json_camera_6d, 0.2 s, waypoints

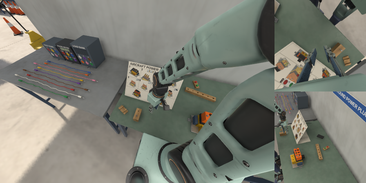R 110 114 610, 2 59 81, -80 49 -34, 34. Base. Camera 698, 0 -59 -81
{"arm": {"position": [0.110, 0.114, 0.610], "rotation": [0.599, 0.641, -0.480, -0.800, 0.493, -0.342], "gripper": 0.034}, "base": [0.000, 0.000, 0.000]}

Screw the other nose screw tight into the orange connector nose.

{"arm": {"position": [0.024, 0.135, 0.611], "rotation": [0.740, 0.541, -0.400, -0.673, 0.598, -0.435], "gripper": 0.034}, "base": [0.000, 0.000, 0.000]}
